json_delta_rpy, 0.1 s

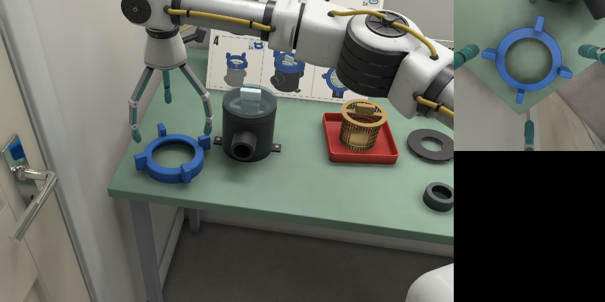R 698 174 916, 0 -1 -100, -98 18 0, 145, tips 0 -80 200, 68 39 200, -68 39 200. Camera -50 334 1518, 70 -26 -67, -34 -94 1

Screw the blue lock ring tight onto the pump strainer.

{"arm": {"position": {"x": 0.3, "y": -0.1, "z": -9.1}}}
